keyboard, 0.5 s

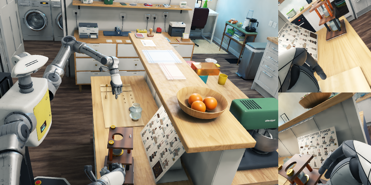R -57 798 721, -27 50 82, 95 0 31, 19, tips 16 33 134, 25 69 135, 6 68 135, -11 69 131. L -97 897 1472, -1 100 0, -45 0 89, 26, tips 14 -21 134, 16 -80 136, 7 -47 80, -11 -43 71. Base. Camera 1888, 4 50 86, 100 -8 0

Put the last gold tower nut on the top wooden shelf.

L> a4 f25 w88 q20 x1
